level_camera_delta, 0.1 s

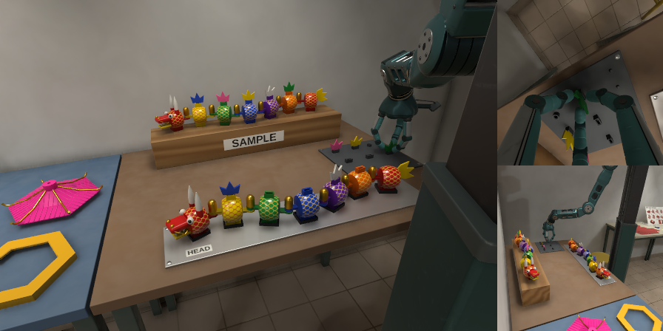R 405 371 781, 0 100 1, -68 0 -73, 24, tips 0 -20 153, 17 10 152, -18 10 152. Base. Camera 1187, -2 47 88, 100 5 0

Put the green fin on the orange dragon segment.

R500501500500500500499t500501499i500500500m500500500 B500500500
